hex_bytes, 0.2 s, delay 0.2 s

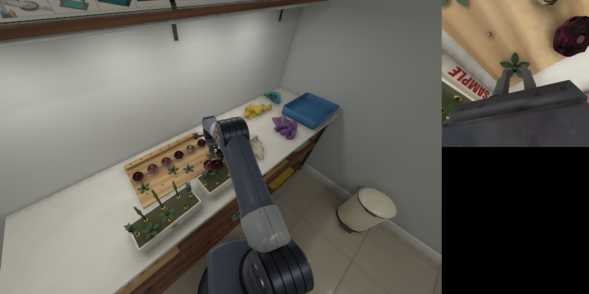R -56 736 653, 0 100 -1, -35 1 94, 28. Base. Camera 774, 0 72 69, 100 0 0

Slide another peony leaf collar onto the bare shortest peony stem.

809800802800800800BF4800800800
